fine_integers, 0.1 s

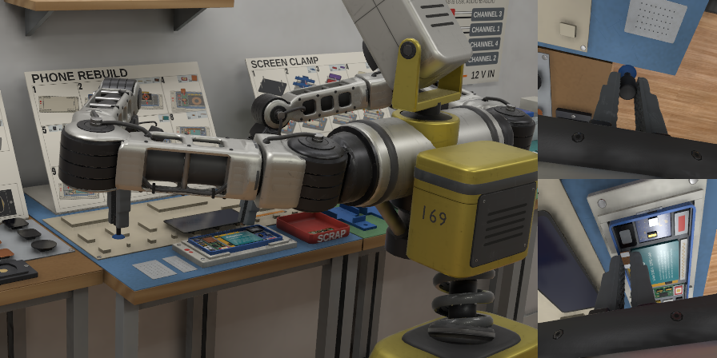R 431 21 42, 1 21 -98, -100 5 0, 8. L 422 307 94, 0 0 -100, -100 4 0, 16. Base. Camera -825 1048 602, 73 -62 -28, -64 -77 6
43091,2066,4221,-20512,21633,2120,808,42235,30736,9403,-21706,22688,-54,1648,0,0,0

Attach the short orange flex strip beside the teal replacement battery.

40954,6203,4221,-20605,21541,2128,35,42215,30717,9422,-21708,22690,-64,0,-15,0,0
